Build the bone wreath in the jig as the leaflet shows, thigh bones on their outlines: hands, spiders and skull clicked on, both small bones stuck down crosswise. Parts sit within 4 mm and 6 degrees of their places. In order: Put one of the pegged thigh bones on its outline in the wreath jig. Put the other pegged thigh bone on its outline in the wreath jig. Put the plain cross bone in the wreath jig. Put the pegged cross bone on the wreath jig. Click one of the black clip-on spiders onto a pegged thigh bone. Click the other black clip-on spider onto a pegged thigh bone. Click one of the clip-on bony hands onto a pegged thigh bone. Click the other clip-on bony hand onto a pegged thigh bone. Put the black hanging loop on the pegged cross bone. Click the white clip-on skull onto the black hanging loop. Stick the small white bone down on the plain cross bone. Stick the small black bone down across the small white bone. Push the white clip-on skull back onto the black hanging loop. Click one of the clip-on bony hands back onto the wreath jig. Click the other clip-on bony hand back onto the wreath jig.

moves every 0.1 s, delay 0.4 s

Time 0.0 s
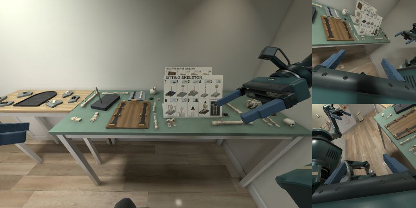C533 R548543307416554491508530595110e632535250 L428544290566545561575466444110e377582217

hold
R500497500 L500497500
R500491500e500491500 L500491500e500491500
R500483500e500482500 L500483500e500483500
R500477500e500479501 L500476500e499477501
R500475500e500480502 L500474500e498475501
R500476500e500478501 L500476500e499476500
R500478500e500478500 L500479500e500478499
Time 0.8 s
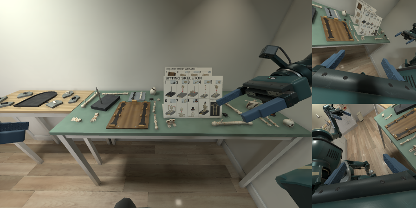C533 R548542307416554491508530595110e632536250 L428544290566545561575466444110e376582217

R500480500e500478499 L500481500e501481499
R500486500e500478497 L500486500e504486499
L500494500
hold
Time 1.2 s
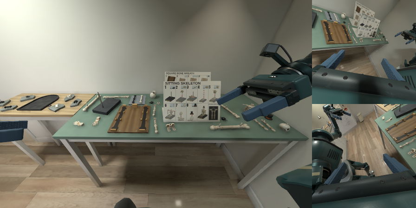C533 R548541307416554490508530595110e632537251 L428543290566545561575466444110e376581217

hold
hold
R500499500
R498501502501499499492
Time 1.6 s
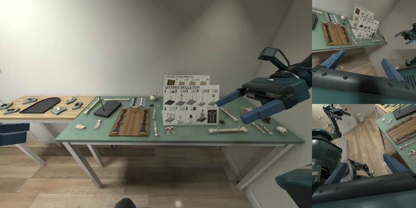C533 R548543307416554490508530595110e632535250 L428545290566545561575466444110e377582217

R488509509502497497500
R477518517504494494484
R468524523506491491500
R463527527508490489484
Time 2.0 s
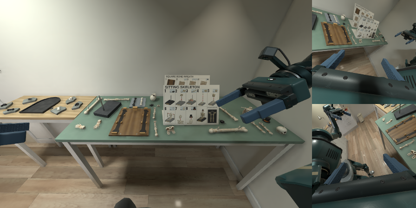C533 R548543307416554491508529595110e632535250 L428544290566545561575466444110e377582217

R462529528508490488500
R462529528508490488484
R462529527508490489500e462516557
R462529528509489489485e459511551
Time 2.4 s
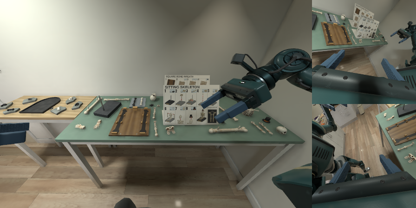C533 R538551314424563486500522598085e630539266 L428544290566545561575466444110e377582217

R463530528509489489500e457508545
R464529527508490489488
R467525525507491489500
R472522522507492491496
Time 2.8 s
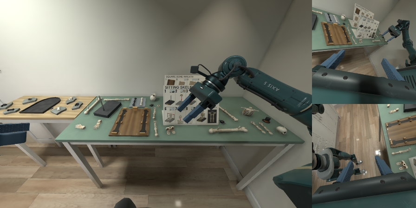C533 R521564326438576484487511599060e616549294 L428545290566545561575466444110e377582217

R480516516505494494500
R488509510503497496500
R495504505502499498500
hold
